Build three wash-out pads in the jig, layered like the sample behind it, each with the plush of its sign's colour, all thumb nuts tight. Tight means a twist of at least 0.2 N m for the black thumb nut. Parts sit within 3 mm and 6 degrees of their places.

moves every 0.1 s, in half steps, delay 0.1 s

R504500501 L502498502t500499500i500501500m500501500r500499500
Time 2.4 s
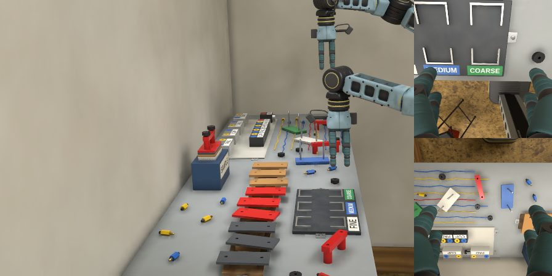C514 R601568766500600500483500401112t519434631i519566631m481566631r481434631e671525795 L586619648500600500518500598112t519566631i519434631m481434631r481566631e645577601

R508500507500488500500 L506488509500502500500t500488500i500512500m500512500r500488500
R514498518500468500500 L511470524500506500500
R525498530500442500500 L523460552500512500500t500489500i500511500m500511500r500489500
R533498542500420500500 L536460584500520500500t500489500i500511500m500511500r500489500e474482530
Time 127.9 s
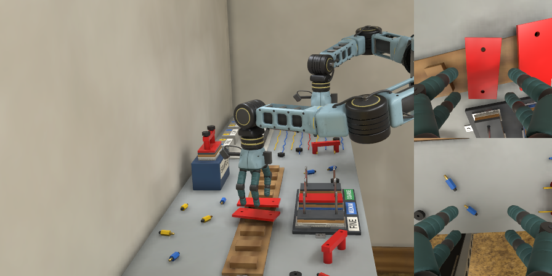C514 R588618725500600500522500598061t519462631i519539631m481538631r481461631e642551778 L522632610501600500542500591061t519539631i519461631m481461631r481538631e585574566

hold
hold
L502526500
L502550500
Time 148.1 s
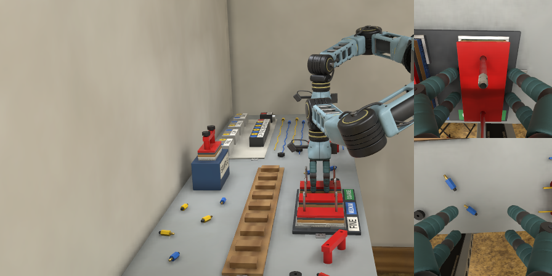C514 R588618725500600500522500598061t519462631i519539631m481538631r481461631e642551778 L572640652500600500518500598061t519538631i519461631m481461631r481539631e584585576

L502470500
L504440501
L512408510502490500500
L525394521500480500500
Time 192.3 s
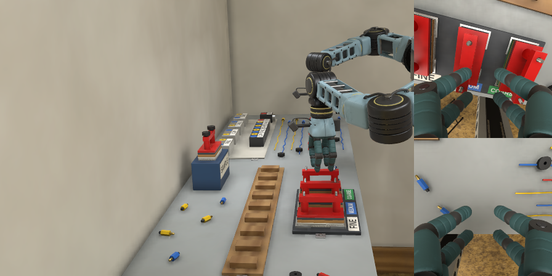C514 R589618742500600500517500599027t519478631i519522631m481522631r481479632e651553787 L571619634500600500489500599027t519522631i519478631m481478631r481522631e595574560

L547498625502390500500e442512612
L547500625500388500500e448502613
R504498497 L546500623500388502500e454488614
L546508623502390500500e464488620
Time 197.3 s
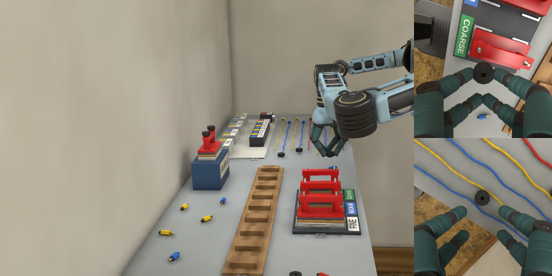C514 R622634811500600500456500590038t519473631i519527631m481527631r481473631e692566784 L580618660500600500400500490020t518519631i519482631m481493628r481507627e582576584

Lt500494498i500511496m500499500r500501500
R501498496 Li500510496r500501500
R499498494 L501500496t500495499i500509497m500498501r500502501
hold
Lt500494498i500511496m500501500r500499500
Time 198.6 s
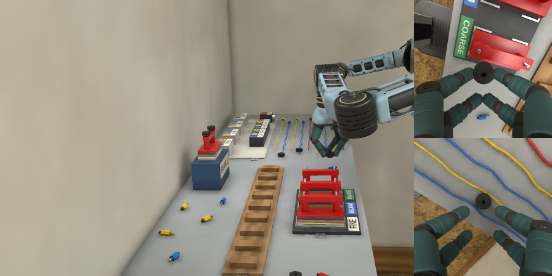C514 R622638810501600500456500590031t519476630i519523630m481522630r481478631e692566784 L580618659500600500400500490020t518519631i519483631m481493627r481507628e582576584

R504550497i500503501 Li500509497m500498501r500502501
R502536498 Lt500495498i500508497m500497501r500503501
R502518498 Lt500496499i500507498m500497501r500503501
Lm500497501r500503501
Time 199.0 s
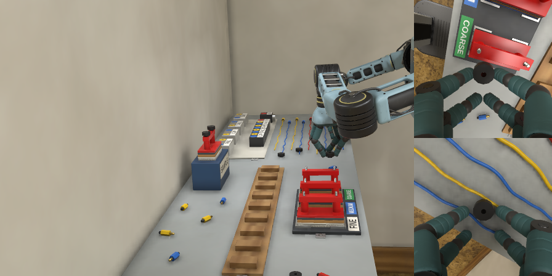C514 R622647810500600500456500590033t519475631i519524631m481524631r481476631e690565785 L580618659500600500400500490021t518519631i519482631m481491628r481509629e582576584

R502500498r500499500 Lt500494499i500510497m500501500r500499500
Lt500492498i500512496m500504499r500496499
Li500513496m500505498r500495498
Rt500505500i500495500m500494500r500506500 L501498494500498500500t500494498i500510497m500501499r500499499
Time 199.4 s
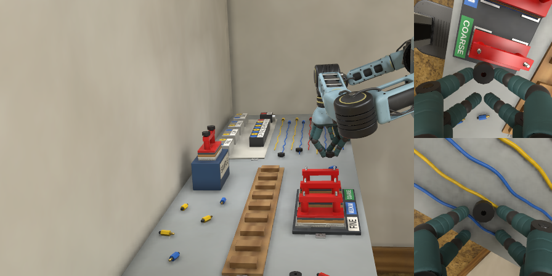C514 R622647810500600500456500590033t519475631i519525631m481525631r481475631e689565785 L580618659500600500401500490020t518519631i519482631m481491629r481508629e582576584

R502498500 L497492474500482500500t500495499i500508498m500498501r500502501
Rt500505500i500495500 L491486449502462500500t500496499i500506498m500496502r500504502
Ri500498500m500498500 L484484415502438500500t500497499m500495502r500505502
R502498498500500500500t500509497i500487495m500487495r500514495 L477488392500420500500i500505498r500505501
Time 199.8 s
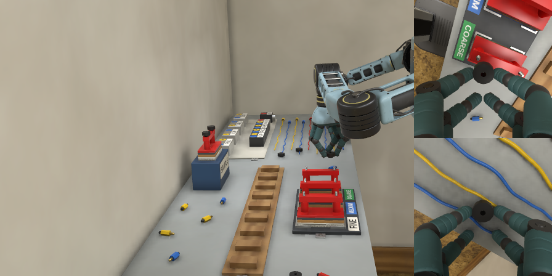C514 R622647811500600500456500590025t519480631i519521631m481519631r481480632e689565785 L579617654500600500403500477021t518519631i519482631m481490629r481509629e583575580

Rt500519492i500471487m500472487r500528487 L474494377500408500500t500498499i500504499m500496501r500504501
Rt500526487i500462478m500463478r500537478 L473498373498404500500
Rt500522490i500466482m500475485r500525485 L473498373498402498500t500495499i500508498m500502499r500498499
Rt500520491i500469484m500483490r500517490 L473498373498402498500t500492498i500513496m500508497r500492497
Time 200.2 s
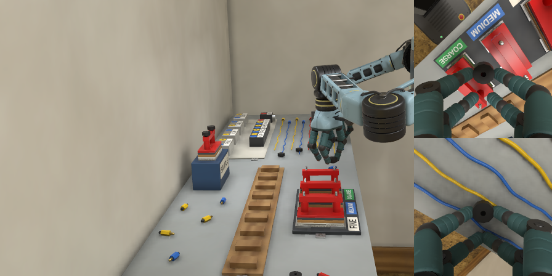C514 R622647811500600500456500590019t519483630i519518630m481505626r481495626e689565785 L574615634500600501428500430022t518520631i519482631m481486630r481513630e593574563

Rt500517494i500472487m500486493r500514493 L473500373500402498500t500490497i500516494m500511496r500489496e583464419
R501494496t500515494i500475488m500489494r500512494e504508497 L473500371498404500500m500508497r500492497
R494476483500496500500t500514495i500476490m500490495r500510495e507506496 L475500372498404500500t500493498i500512496m500502500r500498500
R486458464500488500500t500513495i500478491m500492496r500509496e511506496 L476500376498406500500t500495498i500509497m500498501r500502501
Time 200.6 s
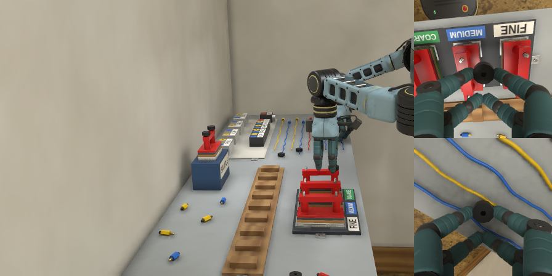C514 R622647810500600500456500590019t519483630i519518630m481505626r481494627e689565785 L569616612500600501479501402020t518519631i519483631m481493628r481507628e607568548

R473450430500478500500t500512496i500480492m500493497r500507497e504498499 L480498394500420500500t500496499i500507498m500496502r500504502
R461454402500468500500t500511497i500481493m500494498r500506498e495496503 L485500417500438500500t500497499i500506498m500495501r500505501
R453464381500460500500i500482494m500495498r500505498e479496506 L490500451498462500500i500505498m500495501r500505501
R449472376500458500500t500510497i500483494m500496498r500504498 L495500477498482500500t500497499i500504499m500496501r500504501
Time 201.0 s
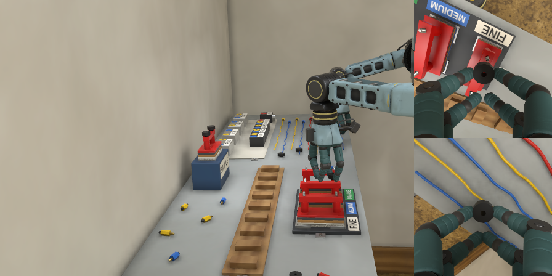C514 R617639798500600500444499583020t519482630i519518631m481506627r481494627e690566784 L566615595500600501525501403021t518520631i519482631m481490629r481510629e619563541

R449476374498458500500t500509497i500485495m500498499r500503499 Lt500496499i500506498m500499500r500501500
R449478372498458500500t500507498i500488496m500501500r500500499 Lt500493498i500511496m500505498r500495498
R449478372498456500500t500506499i500490497m500502501r500498501 Lt500490497i500515494m500509496r500491496
R448478370498456500500t500505499i500491497m500503501r500497501 Li500516495r500491497
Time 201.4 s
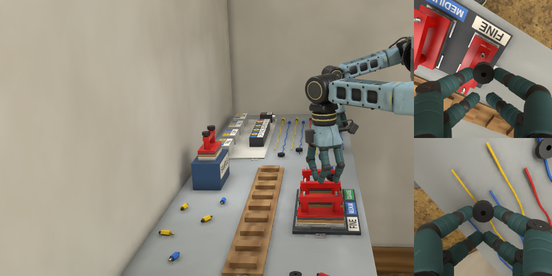C514 R607635777500600501425499566021t519482631i519519631m481507627r481493627e683564787 L565616593500600500530500404021t518519631i519482631m481489629r481511629e620562540

R448478370498456500500i500492497m500503501r500497501 Lt500491497i500514495m500505498r500495498
R448476370498458500500t500504499i500493498m500504501r500496501 Lt500492498i500513496m500501500r500499500
R449478372498458500500t500503499i500494498m500504501r500496501 Lt500494498i500510497m500499501r500501501
R451478371498458500500t500504499 Lt500495498i500509497m500497501r500503501
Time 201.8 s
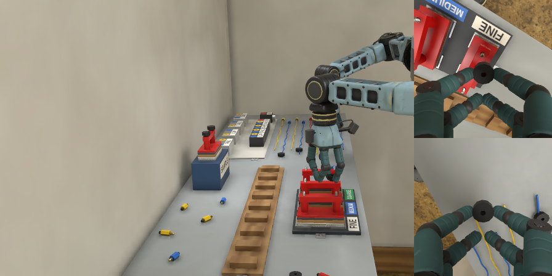C514 R598631755500600501411500545021t519481631i519519631m481510628r481490629e667559789 L565616593500600500529500404020t518519631i519483631m481493628r481507628e620562540

R449478372498458500500t500506498i500491497m500499500r500501500e369464470 Lt500496499i500507498m500496502r500504502
R448476370498456500500t500508497i500488496m500495498r500505498e371464462 Lt500497499i500506498m500496501r500505501
R449476372498456500500t500510497i500485495m500492497r500508497e372462447 Lt500496499i500507498m500498501r500502501
R449476372498456500500t500509497m500494498 Lt500495499i500508498m500501500
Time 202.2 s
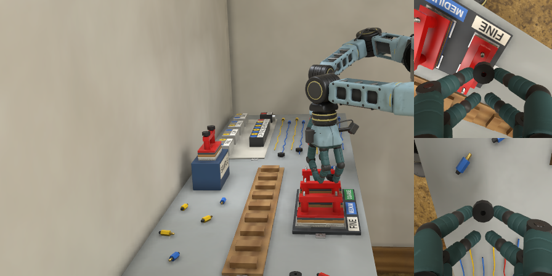C514 R589627733500600501402500521021t519482631i519519631m481509628r481490628e645553785 L565616593500600500529500404021t518519631i519482631m481489629r481511629e620562540

R449478372498458500500i500486495r500503499 Lt500493498i500511497m500504499r500496499
R449478372498458500500t500507498i500488496m500499500r500501500 Lt500492498i500512496m500505498r500495498
R448478370496458501500t500506499i500489497m500501501r500499501 Lt500493498i500511496m500502499r500497499
R448478370496456501500t500505499i500491497m500503501r500498501 Lt500495498i500508497m500499500r500501500
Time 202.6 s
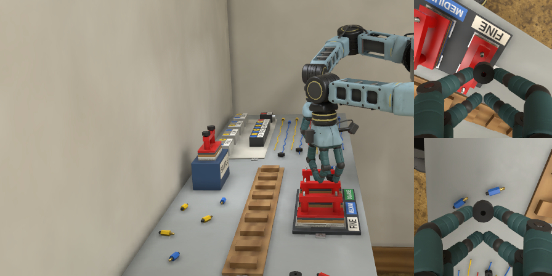C514 R580623711500600501400500495021t519482631i519519631m481507628r481493628e624549773 L565616593500600500529500404020t518519631i519482632m481492628r481508628e621562540

R449476372498456502500t500504499i500492498m500504501r500497501e417492397 Lt500496499i500507498m500496501r500504501
R451476371498458502500i500494498m500505501r500495501e426494391 Lt500497499i500506498m500495501r500505501
R449476372498458502500t500503499i500495499m500505502r500495502e435496385 Lm500496501r500503501
R449476372498458500500i500496499r500495502 Lt500495499i500509497m500501500r500499500
